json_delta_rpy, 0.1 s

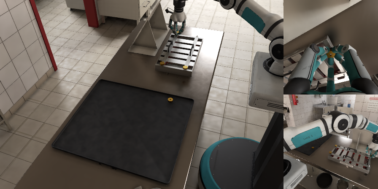R 645 -441 64, 0 0 -100, -98 -19 0, 20, tips 0 -19 146, 17 -6 146, 11 15 146, -10 14 146, -18 -6 146. Base. Camera 296 1046 933, 28 -66 -69, -93 -36 -4

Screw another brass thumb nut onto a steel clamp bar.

{"arm": {"position": {"x": -0.7, "y": -0.5, "z": 0.1}, "rotation": {"roll": 0.1, "pitch": 0.0, "yaw": -11.5}, "grip": 0.04, "thumb": {"thumb_x": 0.0, "thumb_y": -4.0, "thumb_z": 2.0}, "index": {"index_x": 7.0, "index_y": -2.0, "index_z": 4.0}, "middle": {"middle_x": 5.0, "middle_y": 6.0, "middle_z": 4.0}, "ring": {"ring_x": -4.0, "ring_y": 6.0, "ring_z": 3.0}, "little": {"little_x": -7.0, "little_y": -3.0, "little_z": 4.0}}}
